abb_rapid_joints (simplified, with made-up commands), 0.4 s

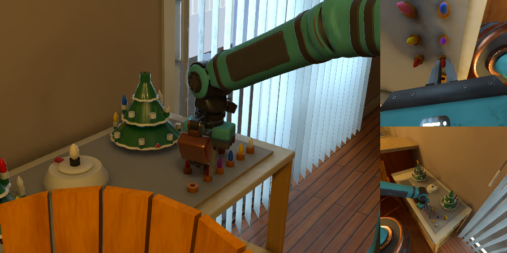R joints 2 -5 123 0 61 -122, 564 -18 40, 0 0 -100, -87 -50 0, 12. Camera -260 655 613, 73 -55 -40, -59 -80 2
MoveAbsJ [2.1,-4.7,123.1,0.2,61.3,-122.0], v10, fine, tool0;
g_MoveTo 12.0;

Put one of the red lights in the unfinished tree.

MoveAbsJ [2.0,-5.0,122.2,0.2,62.6,-121.9], v10, fine, tool0;
g_MoveTo 8.8;
